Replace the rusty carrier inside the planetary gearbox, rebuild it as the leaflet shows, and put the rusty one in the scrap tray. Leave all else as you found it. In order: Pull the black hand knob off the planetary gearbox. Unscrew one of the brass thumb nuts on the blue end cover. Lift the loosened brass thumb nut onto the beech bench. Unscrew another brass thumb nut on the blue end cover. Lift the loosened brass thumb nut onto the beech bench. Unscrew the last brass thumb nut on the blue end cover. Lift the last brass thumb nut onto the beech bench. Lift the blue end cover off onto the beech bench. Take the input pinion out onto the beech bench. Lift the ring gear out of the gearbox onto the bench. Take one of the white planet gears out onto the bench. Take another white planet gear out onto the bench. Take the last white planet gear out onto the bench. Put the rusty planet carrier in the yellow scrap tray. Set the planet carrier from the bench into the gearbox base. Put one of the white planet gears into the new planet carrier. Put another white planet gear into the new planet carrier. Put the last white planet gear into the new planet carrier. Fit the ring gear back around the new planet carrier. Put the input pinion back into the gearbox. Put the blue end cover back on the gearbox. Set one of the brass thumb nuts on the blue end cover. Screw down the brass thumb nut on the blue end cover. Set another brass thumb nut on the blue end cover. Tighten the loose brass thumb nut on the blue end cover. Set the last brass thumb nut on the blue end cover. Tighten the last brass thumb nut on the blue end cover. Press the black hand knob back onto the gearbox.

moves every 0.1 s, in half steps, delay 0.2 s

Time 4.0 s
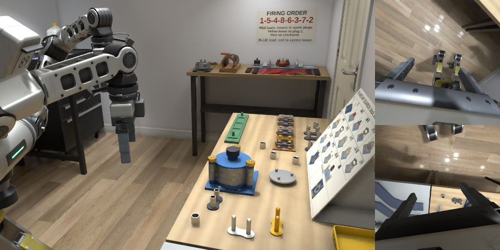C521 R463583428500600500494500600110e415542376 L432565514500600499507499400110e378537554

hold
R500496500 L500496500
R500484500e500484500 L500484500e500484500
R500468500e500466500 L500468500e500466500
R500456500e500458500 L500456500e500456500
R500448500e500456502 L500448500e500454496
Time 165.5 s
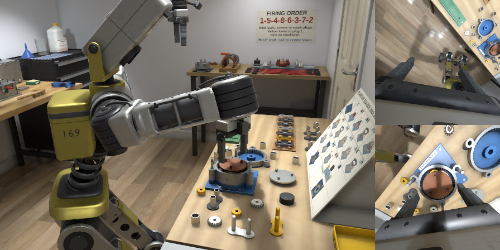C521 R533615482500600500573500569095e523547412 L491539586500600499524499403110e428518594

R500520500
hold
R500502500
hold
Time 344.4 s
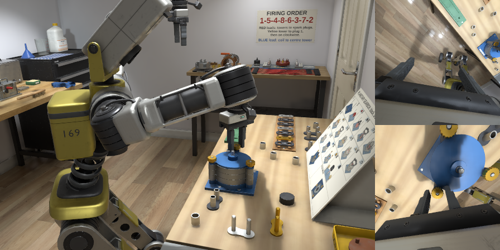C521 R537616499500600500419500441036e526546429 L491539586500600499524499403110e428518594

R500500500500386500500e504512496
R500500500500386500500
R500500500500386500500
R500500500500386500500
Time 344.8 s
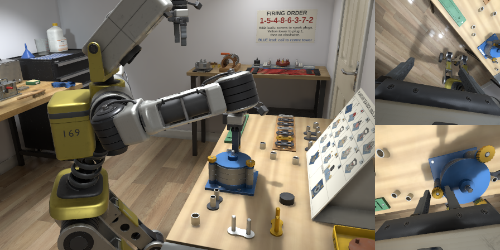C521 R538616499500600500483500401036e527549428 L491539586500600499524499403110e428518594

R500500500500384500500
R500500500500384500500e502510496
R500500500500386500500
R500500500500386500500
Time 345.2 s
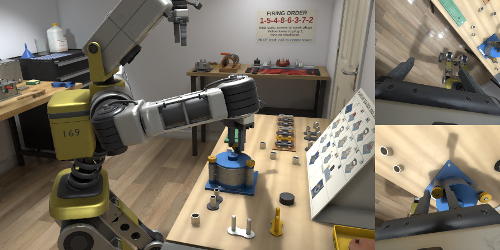C521 R538616499500600500565500424036e528553428 L491539586500600499524499403110e428518594

R500500500500386500500
R500500500500386500500
R500502500500386500500e502508498
R500500500500384500500
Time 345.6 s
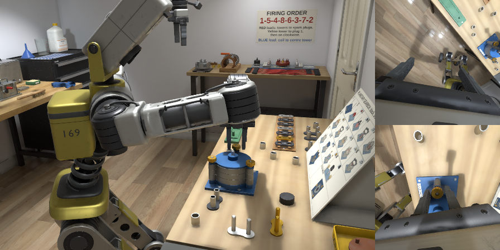C521 R538616499500600500600500501036e528555427 L491539586500600499524499403110e428518594

R500500500500384500500
R500500500500386500500
R500500500500386500500
R500502500500386500500e500504498
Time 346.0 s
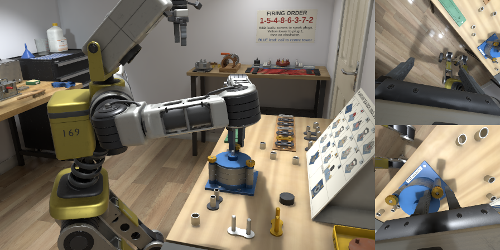C521 R538616499500600500563500578036e529558427 L491539586500600499524499403110e428518594

R500500500500386500500
R500498500500384498500
R500500500500384500500
R500500500500386500500
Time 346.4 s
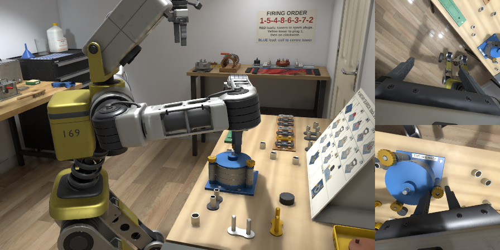C521 R538616499500600500492500600036e529559427 L491539586500600499524499403110e428518594

R500500500500394500500
R500500500500434500500
R500500500500478500500
hold
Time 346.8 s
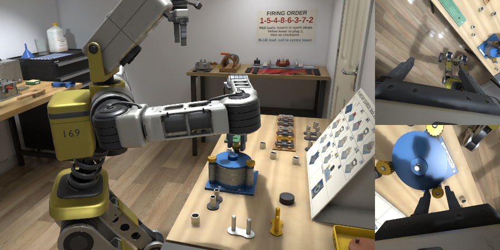C521 R538616499500600501414500550036e529561427 L491539586500600499524499403110e428518594

hold
R500500500500500500464
hold
hold
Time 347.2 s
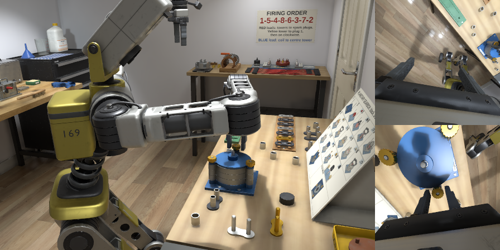C521 R538616499500600501409500541036e529562427 L491539586500600499524499403110e428518594

hold
R502500500500526500500e498488500
R502500500500572500500
R502500500500604500500
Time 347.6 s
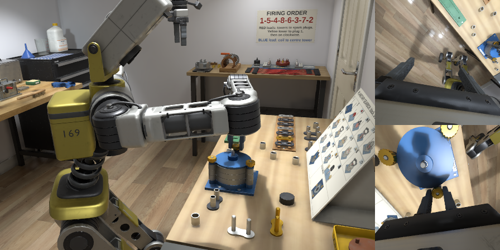C521 R537616499500600501410500544026e529562427 L491539586500600499524499403110e428518594

R502500500500614500500
R502500500500616500500
R502500500500616500500
R502500500500616500500
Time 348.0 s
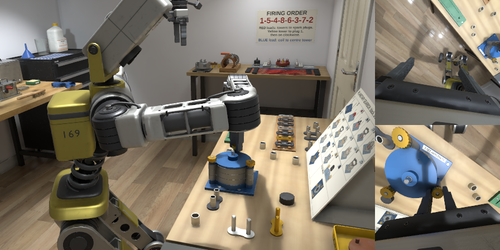C521 R537616499500600500465500594026e529559427 L491539586500600499524499403110e428518594

R502500500500616500500
R502500500500616500500e498486500
R502500500500616500500
R502500500502616500500
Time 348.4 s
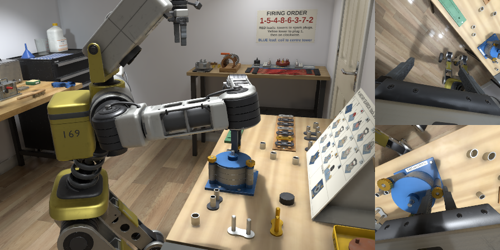C521 R537616499501600500550500587026e529558427 L491539586500600499524499403110e428518594

R502500500502616500500
R502500500500616500500
R502500500500616500500e498488502
R502500500502616500500
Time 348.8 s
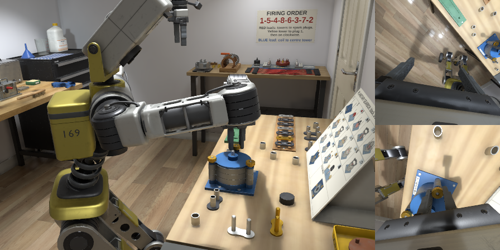C521 R537616499500600500599500517026e528556427 L491539586500600499524499403110e428518594

R502500498502616500500
R502500498500616500500e496484500
R500500500500614500500
R500500500500614500500
